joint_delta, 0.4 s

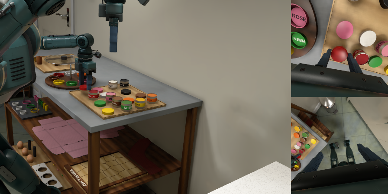R joints 135 19 -103 84 -48 98 -117, 413 -55 1168, 0 0 -100, 0 -100 0, 110. L joints -37 71 39 127 78 -100 60, 287 424 870, 0 0 -100, 60 -80 0, 51. Torso joints 339. Base. Camera 416 -1039 1368, 10 93 -35, 99 -8 6

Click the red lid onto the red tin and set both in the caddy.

L562715407501629615703487 B500500500
